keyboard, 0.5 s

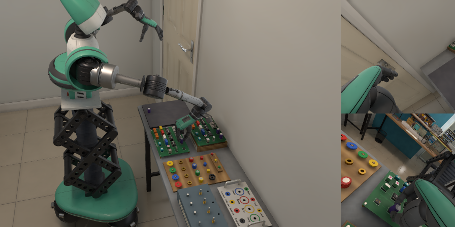R 83 1087 1263, -9 100 -5, -93 -10 -34, 6, tips 15 32 124, 16 60 126, 7 45 63, -10 43 56, -22 42 51. L -94 729 1718, 0 100 0, -96 0 -27, 96, tips 15 12 123, 21 -106 124, 4 -106 125, -13 -107 122, -28 -104 102. Base. Camera 1119, 1 59 81, 100 -2 0

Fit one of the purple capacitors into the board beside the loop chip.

R> f4 x6
